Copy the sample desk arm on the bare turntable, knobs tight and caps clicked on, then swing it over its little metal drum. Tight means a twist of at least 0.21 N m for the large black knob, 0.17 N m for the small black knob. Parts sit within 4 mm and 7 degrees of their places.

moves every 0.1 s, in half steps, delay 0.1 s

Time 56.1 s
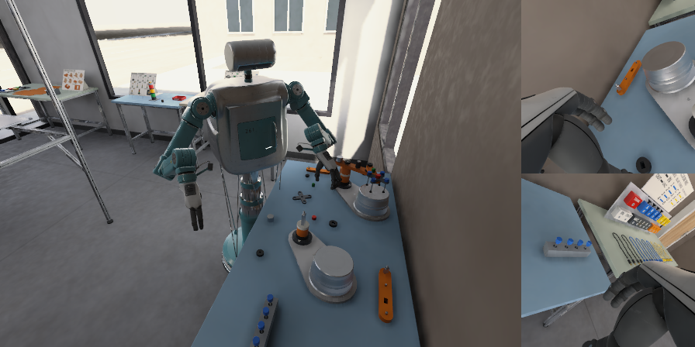C532 R442652417500600500525500403059t515510624i521584625m504584626e394640488 L569658481495600492438503578070t515496624i521411625m504410626e584644560

L566500588499512506500
L566500588497512505500
L565502590497512505500
L561502588497512505500
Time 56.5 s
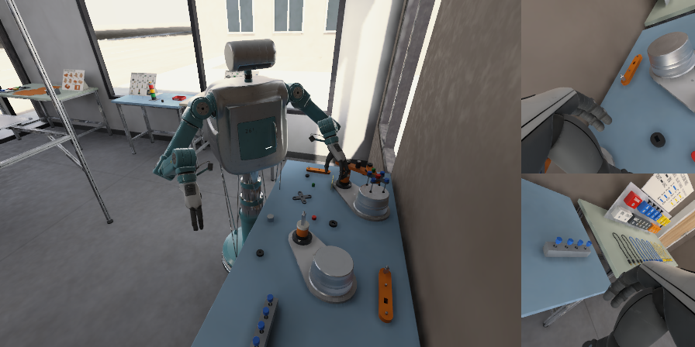C532 R442652417500600500525500403059t515510624i521584625m504584626e394640488 L582658500490599491445502584070t515496624i521411625m504410626e595636587

L553500582497510505500e517404620
L544498573499510506500e486444600
L544500573499510506500e450496587
L552502584499510506500e432512584
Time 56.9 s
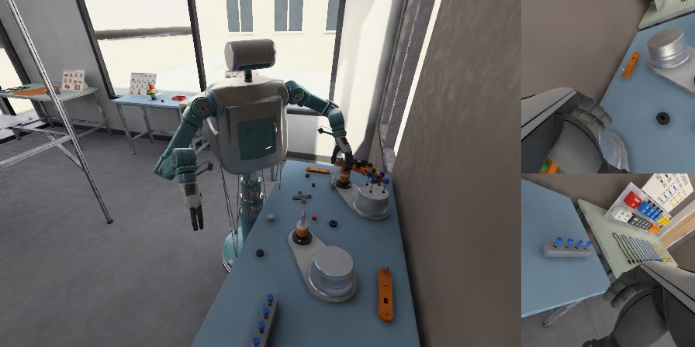C532 R442652417500600500525500403059t515510624i521584625m504584626e394640488 L593658517485598490452501588070t515496624i521411625m504410626e598619613

L556502595497510505500e429502581
L557500597497512505500e435494568
L554500598500512504500
L552500597500512504500
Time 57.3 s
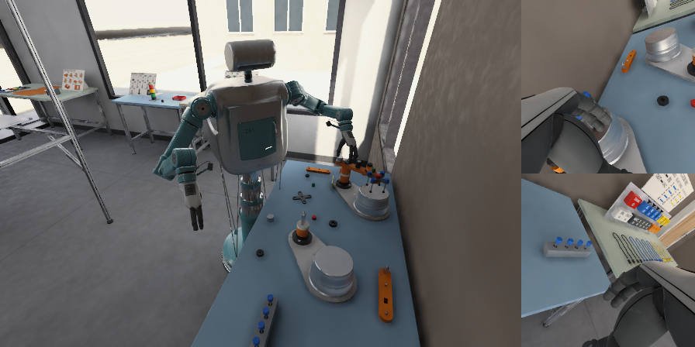C532 R442652417500600500525500403059t515510624i521584625m504584626e394640488 L604658536480597489460502592070t515496624i521411625m504410626e583621630

L550504598501512507500
L547504599501512507500
L543512597499512506500
L541528594499514506500
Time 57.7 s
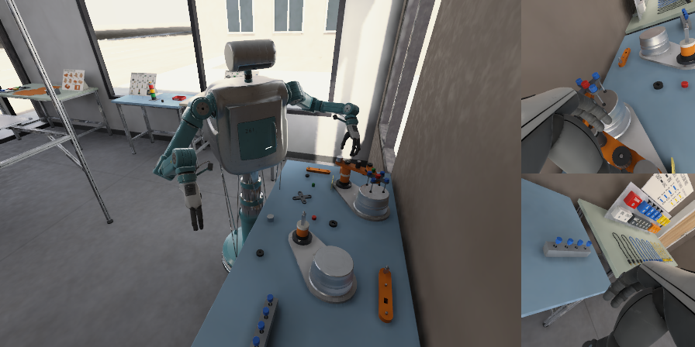C532 R442652417500600500525500403059t515510624i521584625m504584626e394640488 L614658557475596490468501595070t515496624i521411625m504410626e574619637

L537546587501512507500
L533564577502510505500
L529580568502508505500
L523588558501506503500
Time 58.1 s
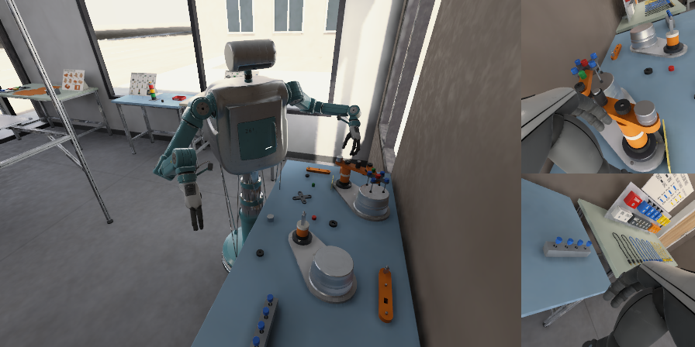C532 R442652417500600500525500403059t515510624i521584625m504584626e394640488 L621669575470595492476501597070t515496624i521411625m504410626e571621638

L517592551501506503500
L517596546501506503500
L516588539
L511572528502504501500
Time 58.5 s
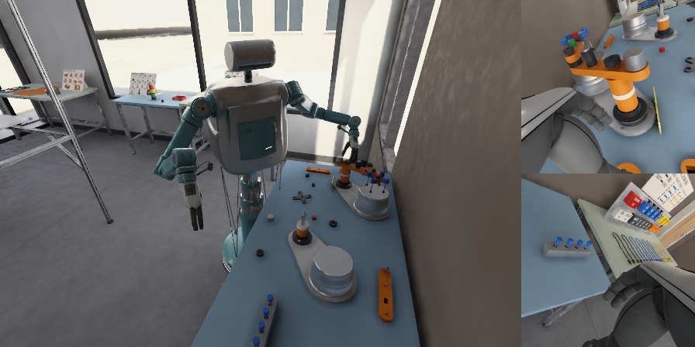C532 R442652417500600500525500403059t515510624i521584625m504584626e394640488 L625689585466594493480500598070t515496624i521411625m504410626e573626633

L505548516
L501522507
L499506502
L500500500
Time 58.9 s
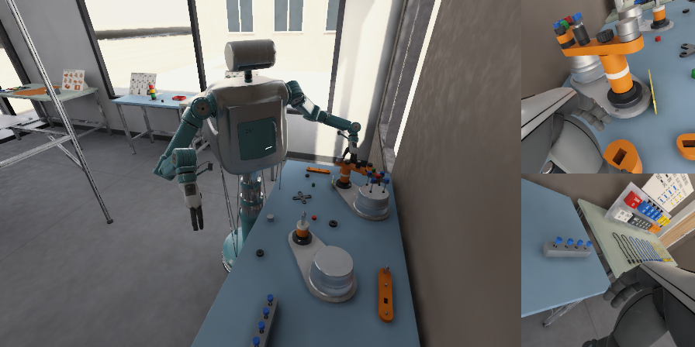C532 R442652417500600500525500403059t515510624i521584625m504584626e394640488 L626697588466594494481500598070t515496624i521411625m504410626e576629629

hold
L502506501t500495500i500505500m500505500
L502518501
L500528500m500505500
L500534500t500496500i500505500m500505500
